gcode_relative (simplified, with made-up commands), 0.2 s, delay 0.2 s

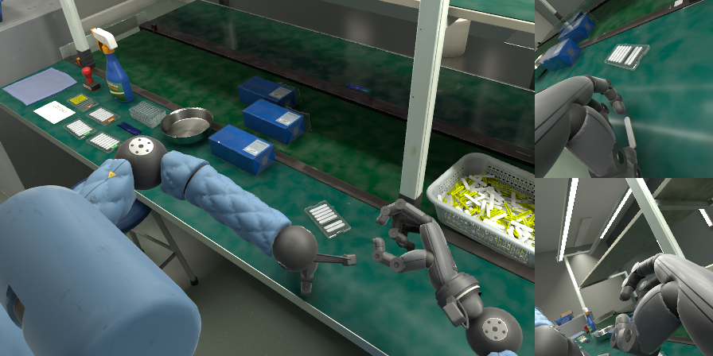R 605 -41 208, -21 97 -14, 80 25 54, 8, tips 17 29 108, 25 64 109, 6 44 75, -13 40 66. L 591 101 7, 0 0 -100, -74 -68 0, 29, tips 17 -15 108, 27 -77 109, 6 -44 75, -13 -40 67. Camera 95 -333 807, 54 55 -64, 67 -74 -9

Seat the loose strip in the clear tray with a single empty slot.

T2 G91 G1 X0.3 Y-0.1 Z-1.9 A0.0 B0.0 C0.0 S29.2
